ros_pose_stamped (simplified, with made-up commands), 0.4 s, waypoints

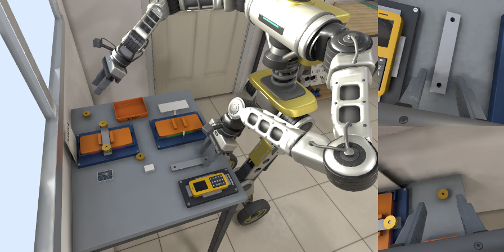R 634 -201 125, 70 -3 -71, -4 -100 0, 45. L 374 158 28, 43 -5 -90, -11 -99 0, 42. Base. Camera 643 547 650, -32 -62 -72, -91 41 6
right_pose: {position: {x: 0.6343, y: -0.2005, z: 0.1247}, orientation: {x: 0.924, y: -0.019, z: 0.381, w: 0.009}}
right_gripper: {position: 0.0453}
left_pose: {position: {x: 0.3738, y: 0.1577, z: 0.0281}, orientation: {x: 0.973, y: -0.051, z: 0.223, w: 0.012}}
left_gripper: {position: 0.0423}
base: {forward: 0.0000, left: 0.0000, turn_left: 0.000}

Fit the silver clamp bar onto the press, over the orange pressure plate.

right_pose: {position: {x: 0.6342, y: -0.2006, z: 0.1247}, orientation: {x: 0.927, y: -0.021, z: 0.375, w: 0.009}}
left_pose: {position: {x: 0.3788, y: 0.1569, z: 0.0160}, orientation: {x: 0.972, y: -0.051, z: 0.228, w: 0.014}}
base: {forward: -0.0007, left: 0.0001, turn_left: 0.000}
